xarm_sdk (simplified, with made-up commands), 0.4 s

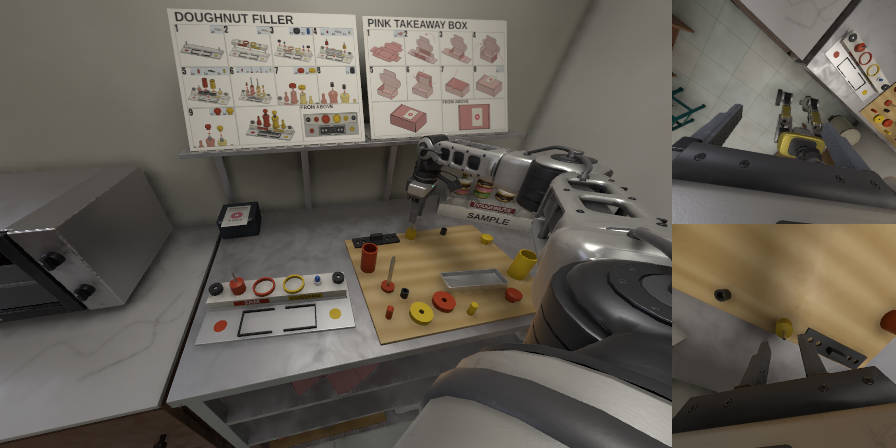R 417 -603 98, 0 0 -100, -24 97 0, 38. L 330 200 468, 0 0 -100, 0 -100 0, 110. Base. Head -38 36. Camera 110 -53 486, 64 -49 -59, -61 -79 0
right.set_servo_cartesian([417.4, -602.6, 98.3, 179.9, 0.1, -166.1])
right.set_gripper_position(296)
left.set_servo_cartesian([330.2, 199.8, 468.3, 180.0, 0.0, 0.0])
left.set_gripper_position(850)
base.move(0.0, 0.0, 0.0)
head.move(-37.5, 36.0)

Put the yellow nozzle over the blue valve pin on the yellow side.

right.set_servo_cartesian([417.6, -602.4, 88.5, 180.1, 0.1, -166.2])
left.set_servo_cartesian([330.1, 199.7, 468.3, 180.0, 0.0, 0.0])
